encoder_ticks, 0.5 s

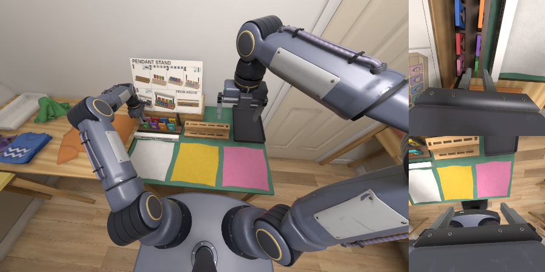R joints -30 14 9 86 -18 93 40, 370 -74 421, 0 0 -100, 0 -100 0, 110. L joints 26 55 7 51 -26 68 -104, 591 451 101, 0 0 -100, -100 0 0, 26. Torso joints 555. Base. Head 5 55. Camera 45 8 758, 57 5 -82, 9 -100 0
1702,2205,2147,3029,1848,3107,2505,110,2348,2677,2131,2633,1748,2819,867,26,555,0,0,2048,2106,2673

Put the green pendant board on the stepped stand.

1702,2204,2147,3029,1848,3107,2505,110,2353,2700,2124,2642,1742,2780,878,23,555,0,0,2048,2106,2672
